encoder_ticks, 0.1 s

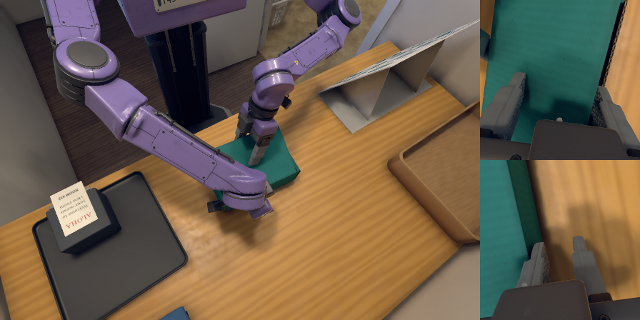R joints 88 12 67 51 -40 -71 -39, 628 -45 59, 0 31 -95, 100 -1 0, 28. L joints 62 26 108 101 -90 -93 7, 497 -19 109, 20 -31 -93, -98 -2 -20, 71. Torso joints 767. Base. Camera 748 -216 713, -35 25 -90, 46 89 7
3051,2184,2809,2633,1588,1239,1606,28,2753,2342,3274,3200,1019,988,2124,71,767,0,0,2048

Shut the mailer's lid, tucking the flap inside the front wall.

3051,2184,2809,2633,1587,1240,1606,28,2748,2343,3267,3203,1013,993,2129,70,767,0,0,2048
